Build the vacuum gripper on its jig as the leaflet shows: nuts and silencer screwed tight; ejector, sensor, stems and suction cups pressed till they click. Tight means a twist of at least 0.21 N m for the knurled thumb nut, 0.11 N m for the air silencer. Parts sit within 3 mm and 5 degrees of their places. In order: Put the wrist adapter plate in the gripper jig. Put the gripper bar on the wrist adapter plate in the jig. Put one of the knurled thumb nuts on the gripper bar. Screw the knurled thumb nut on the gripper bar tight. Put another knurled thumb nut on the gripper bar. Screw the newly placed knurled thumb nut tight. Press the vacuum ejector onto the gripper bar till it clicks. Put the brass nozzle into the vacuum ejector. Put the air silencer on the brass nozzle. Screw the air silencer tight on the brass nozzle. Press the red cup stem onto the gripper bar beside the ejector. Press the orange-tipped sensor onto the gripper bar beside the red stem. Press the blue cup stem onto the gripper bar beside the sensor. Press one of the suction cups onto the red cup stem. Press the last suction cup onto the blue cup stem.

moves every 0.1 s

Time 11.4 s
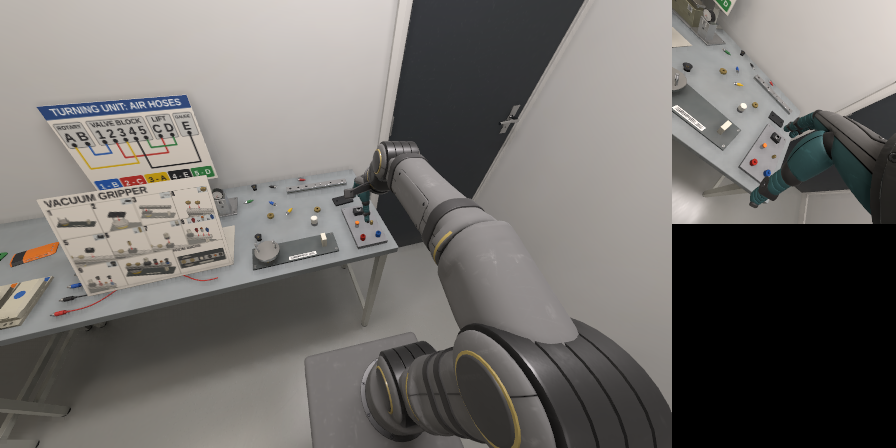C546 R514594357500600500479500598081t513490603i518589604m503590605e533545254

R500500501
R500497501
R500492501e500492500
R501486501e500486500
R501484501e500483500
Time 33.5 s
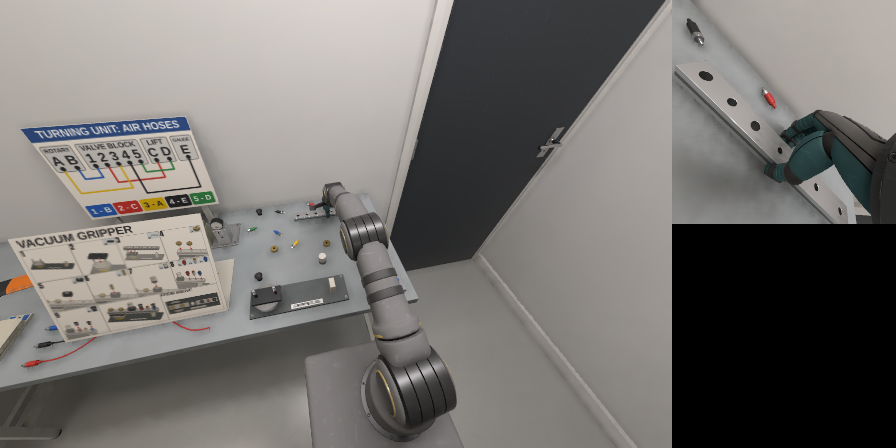C546 R488659420501600500481500598027t513519604i518558606m503559605e512585323

R501449500500499500500
R500440498500497500500
R499438494500493500500
R496446489500488500500
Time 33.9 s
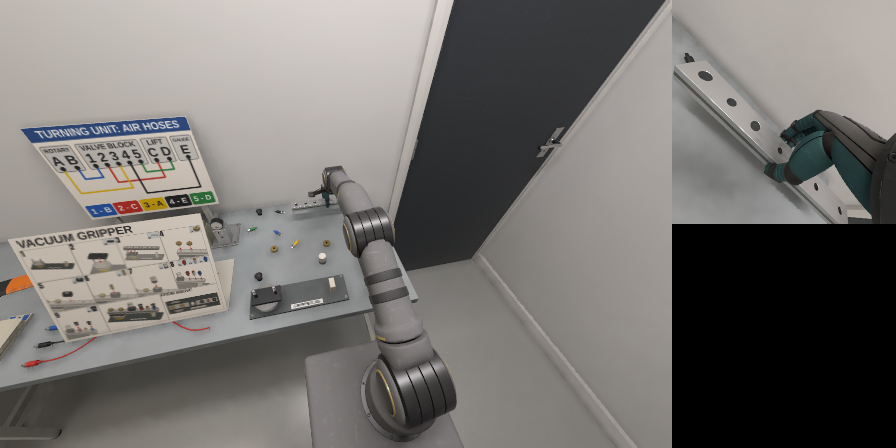C546 R488642420500600500479500598027t513519604i518558606m503559605e514578320

R494462483500483500500
R493478479500479500500
R491489477500476500500
R491495476500475500500
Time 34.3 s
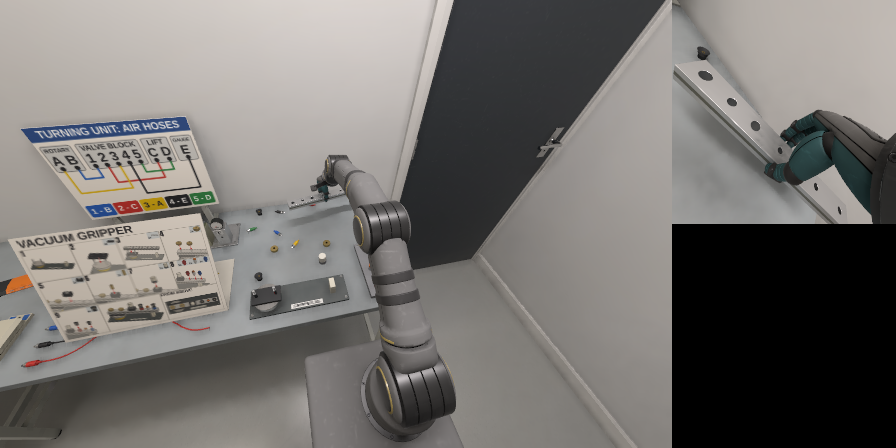C546 R486633414501600500459500591027t513519604i518558606m503559605e519571317

R491497476499475500500
R491498476499476501500
R491498476499476501500
R491498476500475501500
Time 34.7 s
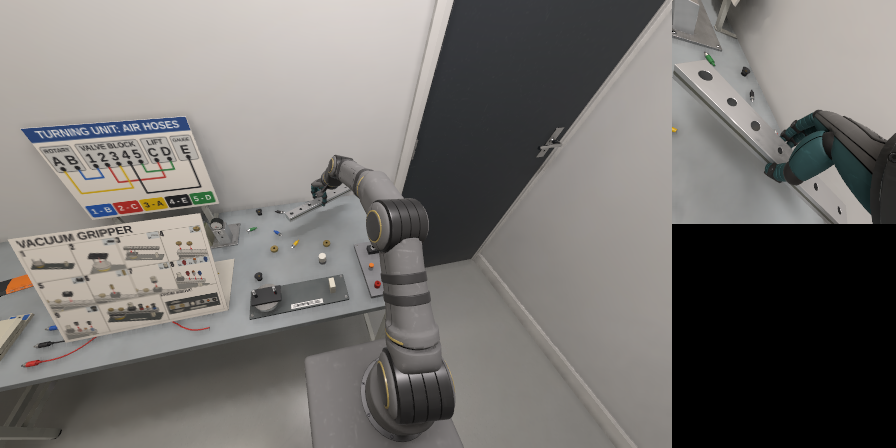C546 R482632406500600500435500576027t513519604i518558606m503559605e524568315

R491498475500475500500
R491499476500475500500
R491499476500476500500
R491499476499476500500
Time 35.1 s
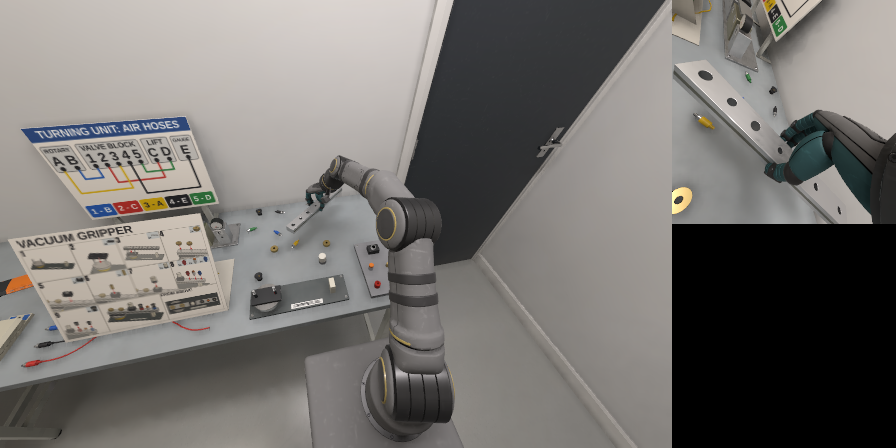C546 R479632398500600500417500555027t513519604i518558606m503559605e529567314

R491499476499476500500
R491499476499475500500
R491499476500475501500
R491499476500475501500t502517496
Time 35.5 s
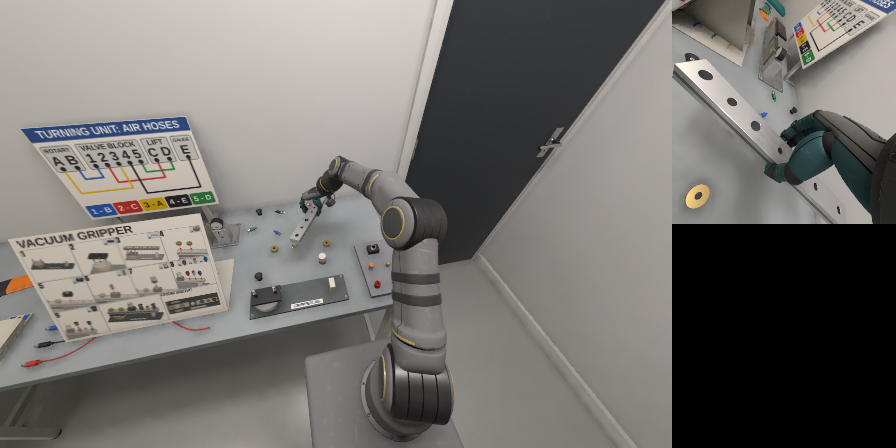C546 R476633390500600500405500530027t513519604i518558606m503559605e531567315

R491498476500476500500
R491498476500476500500
R491498476500476500500
R492499476499476500500
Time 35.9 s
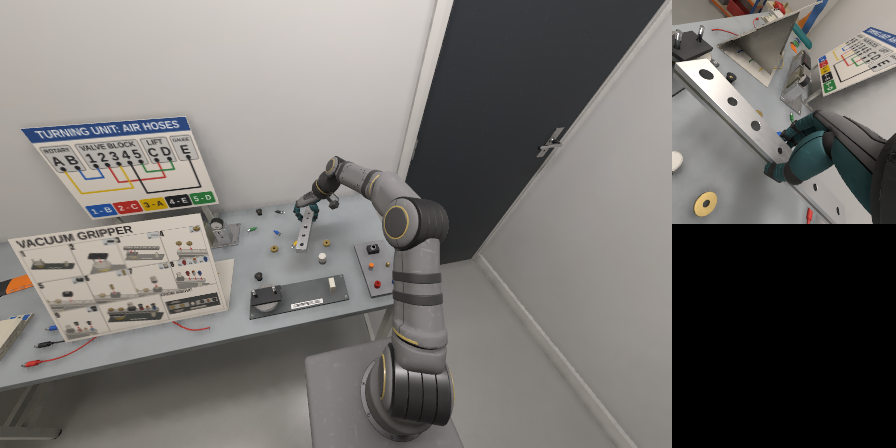C546 R473632383500600501400500504027t513519604i518558606m503559605e532568315

R492499476499475500500
R493499475499475500500
R494498475500475500500
R496498475500476500500
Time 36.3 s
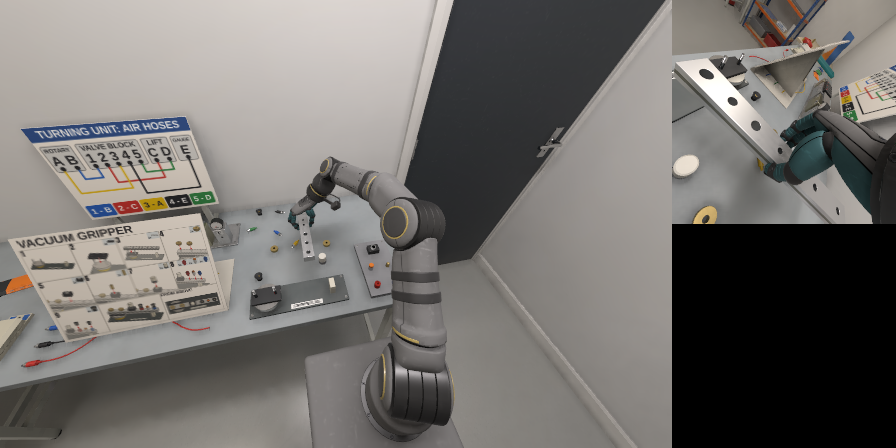C546 R470632375500600500403500476027t513519604i518558606m503559605e531569316

R497498475500476500500
R498499474499476500500
R499499474499476500500
R500499474500475500500
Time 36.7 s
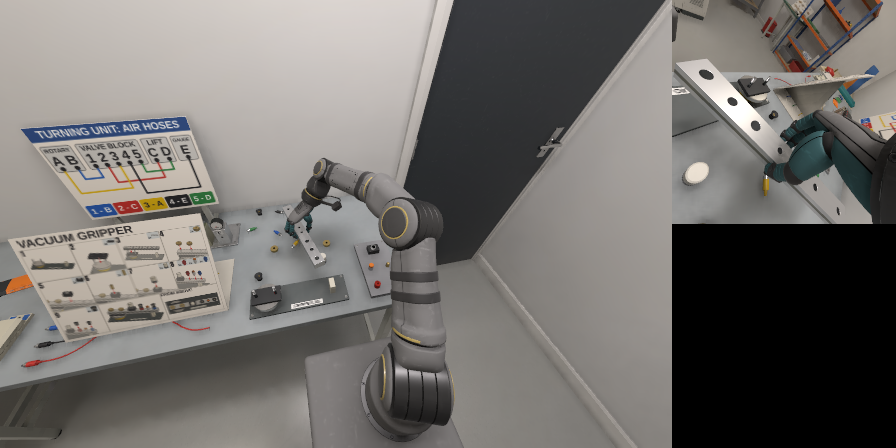C546 R469632366500600500413500450027t513519604i518558606m503559605e530569317

R501499474500475500500
R501498474500475500500
R501498474499476500500
R501498475500476500500
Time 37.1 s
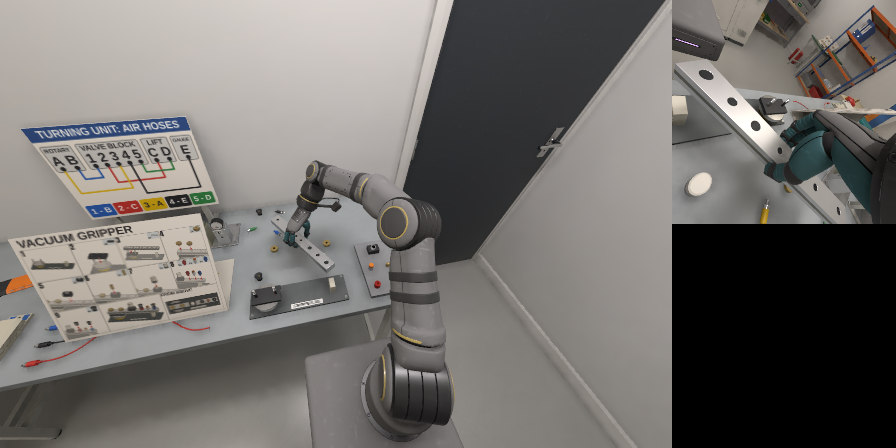C546 R469632358500600500430500428027t513519604i518558606m503559605e529569316

R501499474500476500500
R501499474500476500500
R501499474500475500500
R501498474499475500500
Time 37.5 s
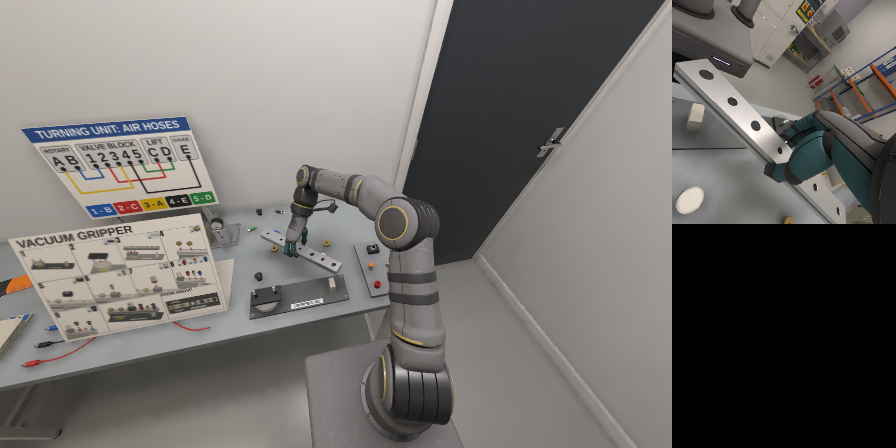C546 R469632349500600500452500412027t513519604i518558606m503559605e528568315

R501498475500476500500
R501498475500476499500
R501498474500476499500
R501499474500475500500
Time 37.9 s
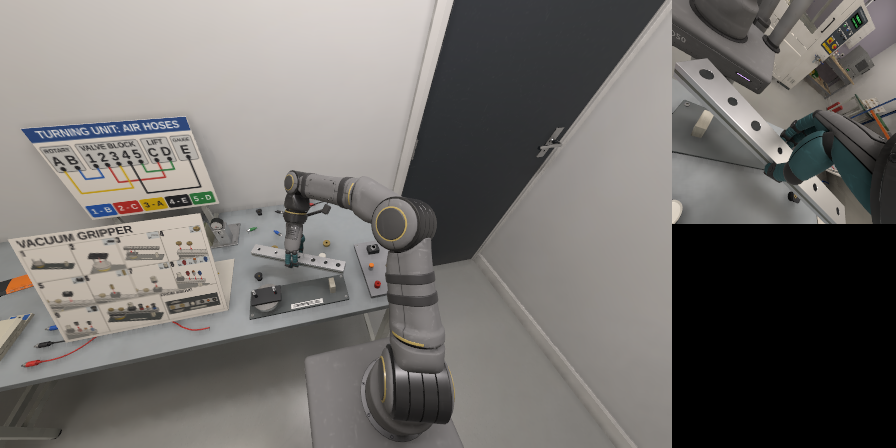C546 R470632341500600500478500402027t513519604i518558606m503559605e526566314

R501499474499475500500
R501500475499475500500
R501502474499476500500
R501506478500479500500
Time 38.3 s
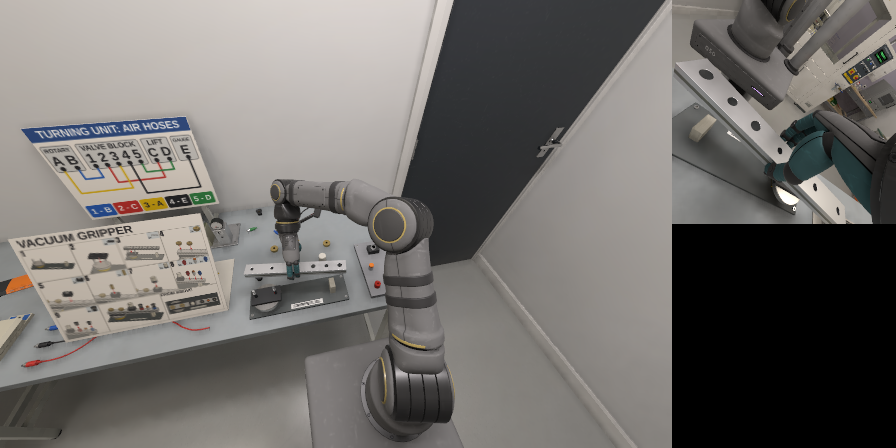C546 R470633333500600500506500400027t513519604i518558606m503559605e525565313

R501513484500485500500
R501514491500491500500
R500510496
R501504498500498500500
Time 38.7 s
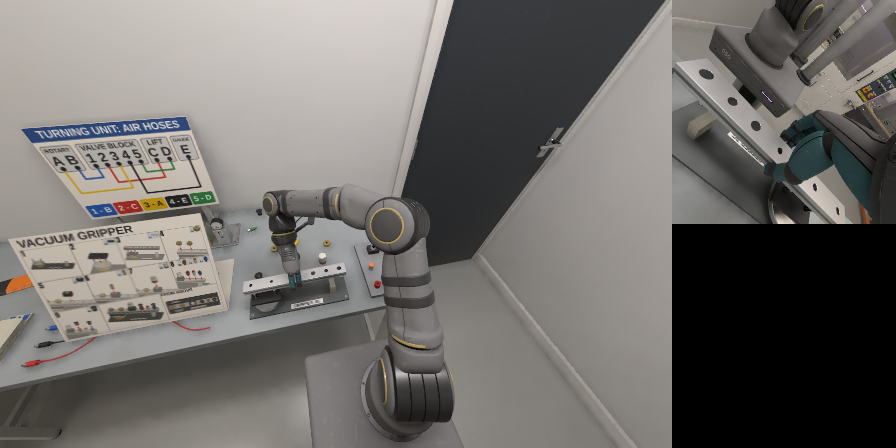C546 R470637329500600500520500402027t513519604i518558606m503559605e523565313

hold
hold
hold
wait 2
R500501501500500503500
